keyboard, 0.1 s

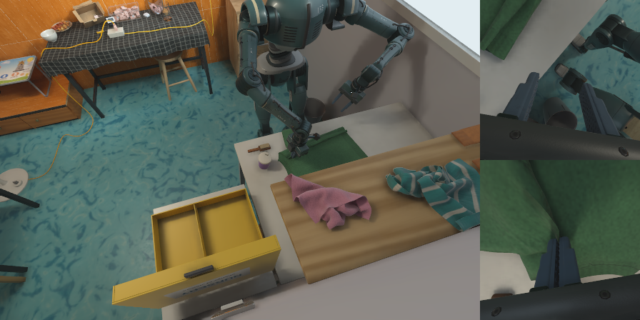R 245 944 572, -1 100 0, 43 0 -90, 2. L 489 846 809, -31 95 2, -69 -24 68, 50. Base. Camera 1730, -2 86 50, 100 3 0

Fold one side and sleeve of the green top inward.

R> d2 s6 x2 B -6 0 0.0
